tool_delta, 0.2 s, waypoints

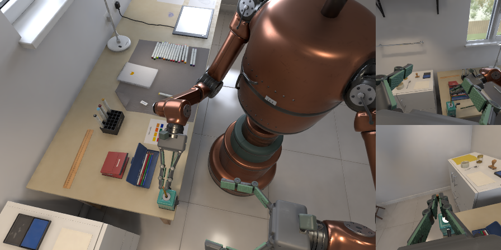R -80 775 209, -18 42 -89, -98 -1 20, 7. L 58 512 80, -95 18 27, 32 32 89, 138. Camera 1027, 0 87 50, 100 0 0

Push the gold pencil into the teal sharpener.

R494500502500500500493 L500500500
